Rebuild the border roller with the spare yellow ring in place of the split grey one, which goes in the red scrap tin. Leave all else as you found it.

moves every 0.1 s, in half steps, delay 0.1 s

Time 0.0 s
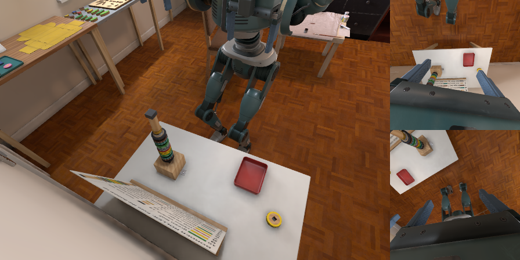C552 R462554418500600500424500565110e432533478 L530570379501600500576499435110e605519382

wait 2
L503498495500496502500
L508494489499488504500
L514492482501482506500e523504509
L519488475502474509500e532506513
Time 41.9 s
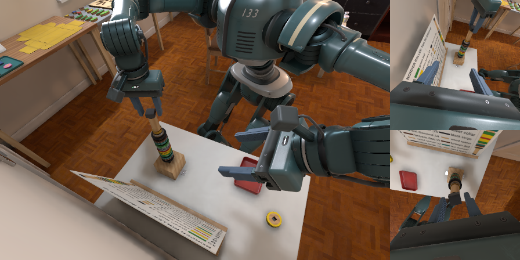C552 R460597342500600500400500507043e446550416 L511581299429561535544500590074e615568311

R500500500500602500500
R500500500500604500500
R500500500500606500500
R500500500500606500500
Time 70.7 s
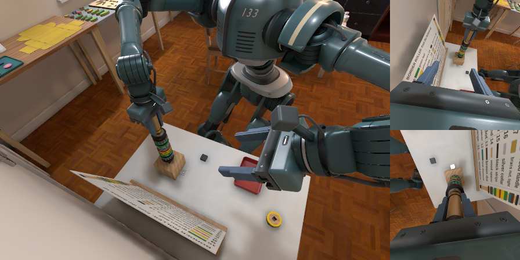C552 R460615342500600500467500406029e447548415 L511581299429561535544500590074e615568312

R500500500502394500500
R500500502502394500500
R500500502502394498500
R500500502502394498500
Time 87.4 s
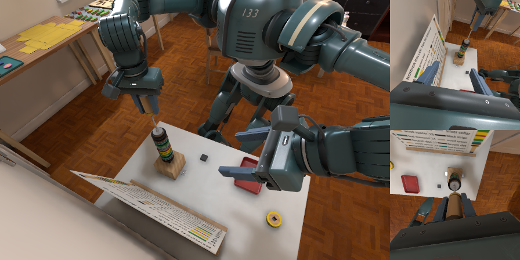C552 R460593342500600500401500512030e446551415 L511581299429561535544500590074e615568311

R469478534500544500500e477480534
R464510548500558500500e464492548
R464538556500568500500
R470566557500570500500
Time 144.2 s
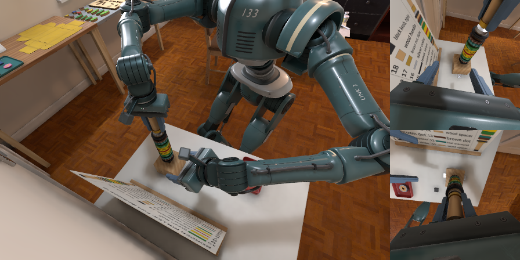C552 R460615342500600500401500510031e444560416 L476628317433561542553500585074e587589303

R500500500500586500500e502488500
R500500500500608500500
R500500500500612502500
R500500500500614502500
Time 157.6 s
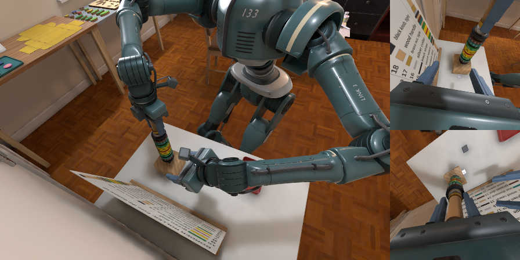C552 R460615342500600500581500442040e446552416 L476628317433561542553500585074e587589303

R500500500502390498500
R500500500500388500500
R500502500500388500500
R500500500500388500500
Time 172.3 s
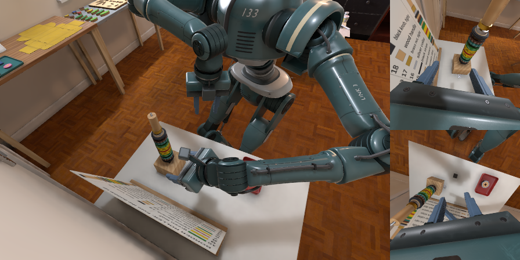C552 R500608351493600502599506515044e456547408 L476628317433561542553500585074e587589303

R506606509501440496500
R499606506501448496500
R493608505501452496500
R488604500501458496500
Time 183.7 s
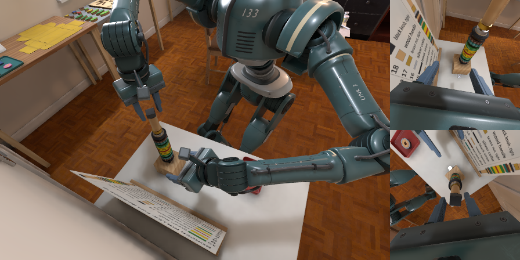C552 R461597342501600500428501431043e455533416 L476628317433561542553500585074e587589303

R500498498498396500500
R500500500500394500500
R500502500500392500500
R500500500500394500500
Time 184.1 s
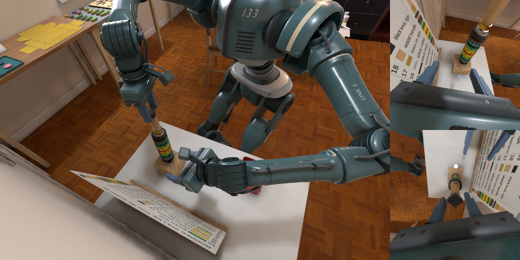C552 R460597342500600500498500400043e452537417 L476628317433561542553500585074e587589303

R500500500500394500500
R500498500500394500500
R500500500500396500500
R500500500500396500500
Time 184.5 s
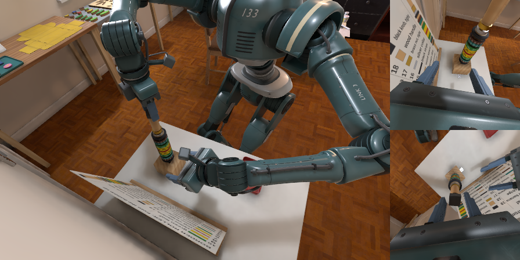C552 R461597342500600500569500428043e450541417 L476628317433561542553500585074e587589303

R500500500500394500500
R500500500500394500500
R500500500500394500500e498504500
R500500500500394500500
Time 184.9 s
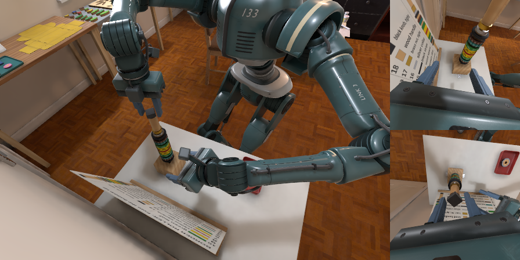C552 R460597342500600500600500498043e448544416 L476628317433561542553500585074e587589303

R500498500500394500500
R500500500500394498500
R500500500500394498500
R500500500500394500500
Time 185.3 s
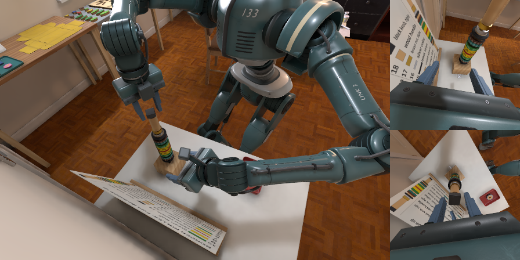C552 R460597342501600500572500569043e448546416 L476628317433561542553500585074e587589303

R500500500500394500500
R500500500500394500500
R500500500500392500500
R500498500500402500500
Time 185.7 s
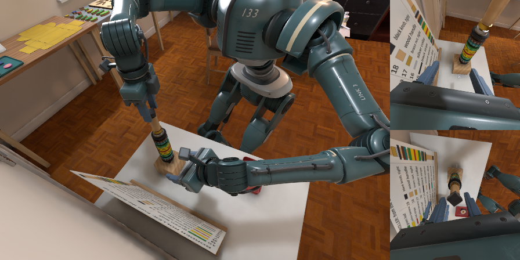C552 R460597342500600500502500600043e447548416 L476628317433561542553500585074e587589303

R500500500500438500500
hold
hold
hold
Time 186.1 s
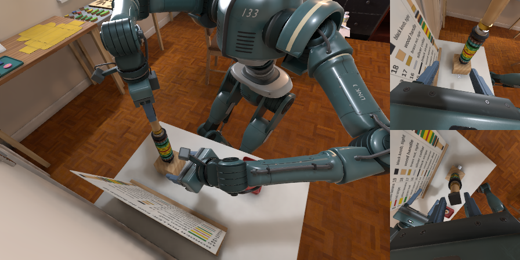C552 R460597342500600500465500594043e446550416 L476628317433561542553500585074e587589303

R500500500500500500473
hold
hold
hold
hold
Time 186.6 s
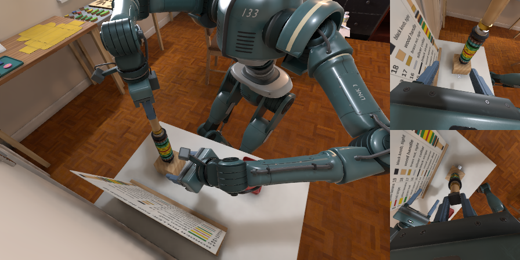C552 R460597342500600500465500594026e446550416 L476628317433561542553500585074e587589303

hold
R500500500500524500500
R500500500500566500500
R500500500500596500500
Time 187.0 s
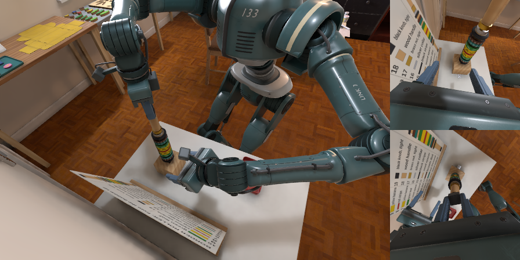C552 R460597342500600500478500598025e446550416 L476628317433561542553500585074e587589303

R500500500500606500500
R500500500500606500500e504486501
R500500500500606500500
R500500500500606500500
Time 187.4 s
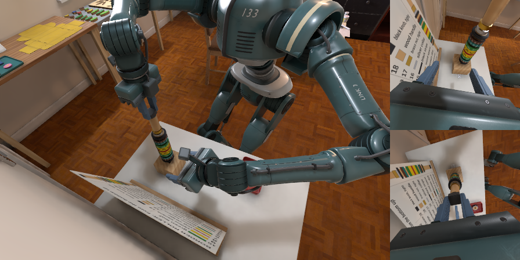C552 R460597342500600500553500585025e447548416 L476628317433561542553500585074e587589303

R500500500500606500500
R500500500500608500500
R500500500500608500500
R502500500500606500500e508482500
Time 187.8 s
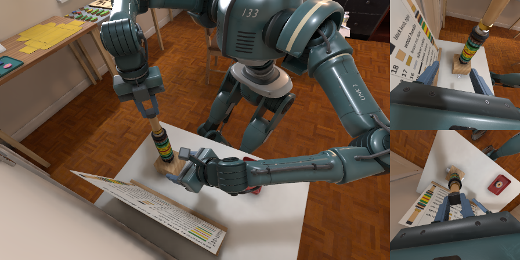C552 R460597342500600500598500522025e448545416 L476628317433561542553500585074e587589303

R502500500500606500500
R500500500500606500500
R500500500500606500500
R500500500500608500500
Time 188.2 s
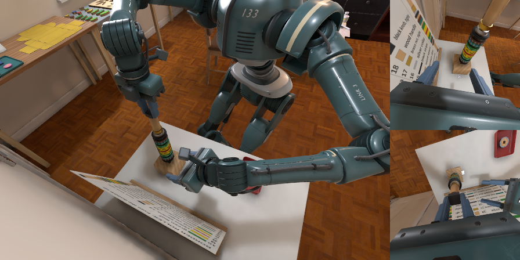C552 R460597342500600500584500446025e449542417 L476628317433561542553500585074e587589303

R500500500500606498500
R500500500500606498500
R502500500500606500500
R502500500500606500500e512478500
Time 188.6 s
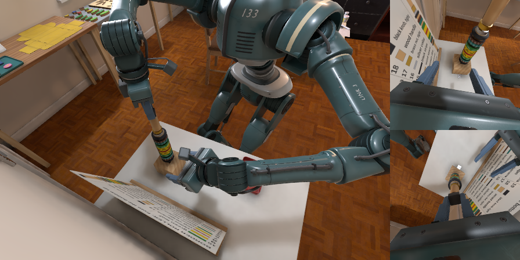C552 R460597342500600500521500402025e450539417 L476628317433561542553500585074e587589303

R500500500500608500500
R500500500500608498500
R500500500500606500500
R500498500500608500500
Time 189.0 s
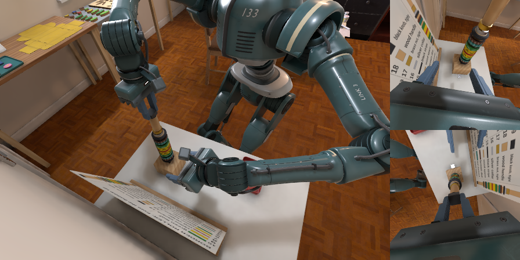C552 R460597342500600500445500416025e453535417 L476628317433561542553500585074e587589303

R500498500500608500500
R500498500500584500500
R500498500500540500500
hold
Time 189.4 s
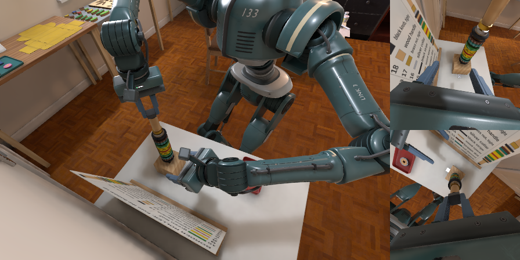C552 R460597342500600500405500467025e456532416 L476628317433561542553500585074e587589303

hold
R500498500500500500500
hold
R500498500500500500518
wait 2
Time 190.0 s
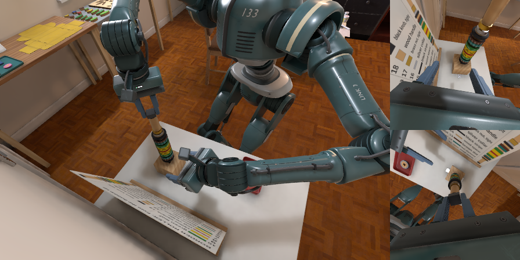C552 R460597342500600500405500469032e456532416 L476628317433561542553500585074e587589303

hold
hold
hold
R500502500500478500500
R500502500500436500500
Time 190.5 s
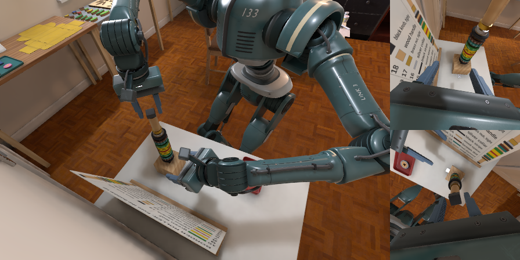C552 R460597342500600500406500467043e456532416 L476628317433561542553500585074e587589303

R500500500500406500500
R500500500500394500500
R500500500500394500500
R500500500500394500500
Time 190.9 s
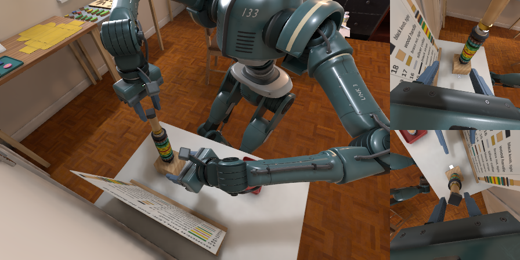C552 R460597342500600500448500415043e453535417 L476628317433561542553500585074e587589303

R502500500500394498500
R500500500500394500500
R500502500500394500500
R500500500500394500500
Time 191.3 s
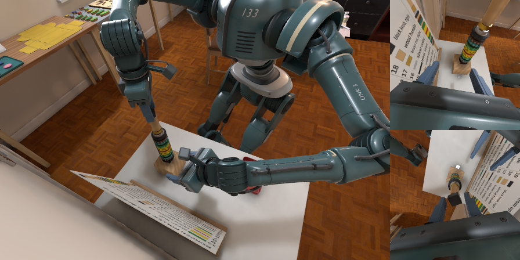C552 R460597342500600500523500403043e451539417 L476628317433561542553500585074e587589303

R500500500500394500500e496510499
R500500500500394500500
R500500500500394500500
R500500500500394500500
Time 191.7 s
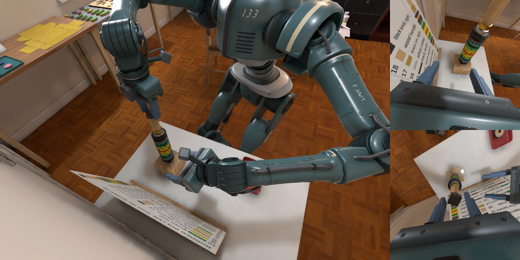C552 R461597342500600500585500448043e450541416 L476628317433561542553500585074e587589303

R500500500500394500500
R500500500500394500500
R500502500500394500500
R500500500500394500500
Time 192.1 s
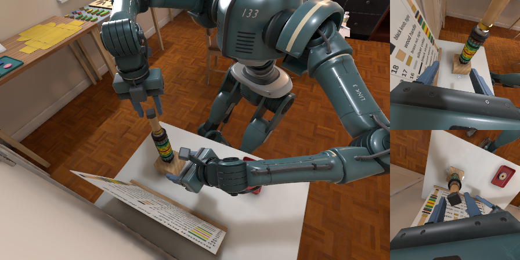C552 R460597342500600500597500523043e448545416 L476628317433561542553500585074e587589303

R500500500500394500500
R500500500500392500500
R500500500500394498500
R500500500500394500500
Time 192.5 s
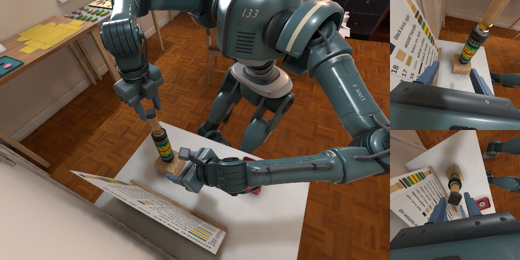C552 R461597342500600500552500585043e447547416 L476628317433561542553500585074e587589303

R500502500500394500500
R500500500500394500500e501500496
R500500500500416500500
R500500500500458500500
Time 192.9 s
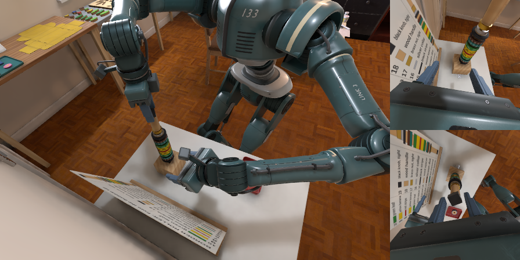C552 R460597342500600500479500598043e447549416 L476628317433561542553500585074e587589303

hold
hold
hold
R500500500500500500473
hold
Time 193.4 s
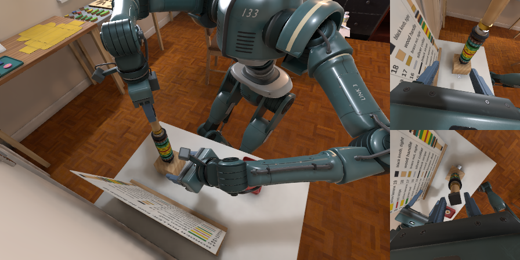C552 R460597342501600500469500595042e447549416 L476628317433561542553500585074e587589303

hold
hold
hold
hold
R500500500500524500500
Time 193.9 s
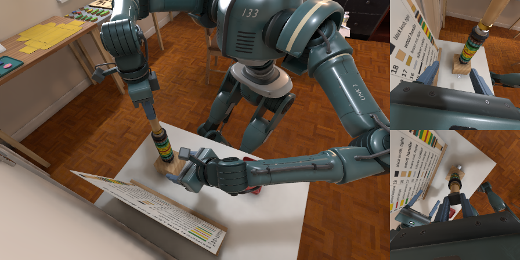C552 R460597342500600500469500595025e447549416 L476628317433561542553500585074e587589303

R500500500500566500500
R500500500500596500500
R500500500500604500500
R500500500500606500500
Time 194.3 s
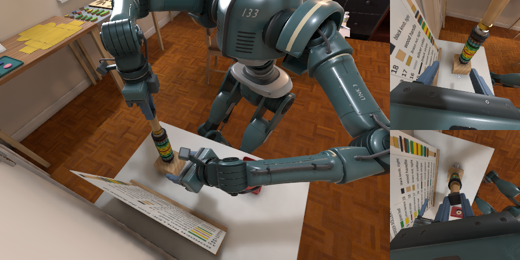C552 R460597342501600500509500600025e447548416 L476628317433561542553500585074e587589303

R502500500500606500500
R502500500500606500500
R500500500500606500500
R500500500500606500500
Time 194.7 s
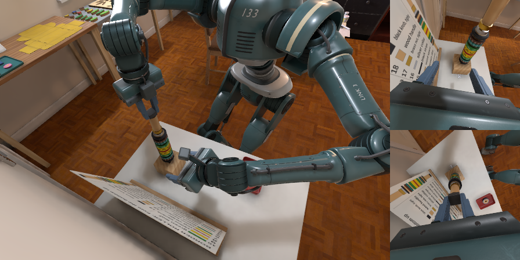C552 R461597342500600500576500565025e447546416 L476628317433561542553500585074e587589303

R500500500500606500500
R500500500500606500500
R500500500500606500500e508482500
R500500500500606500500
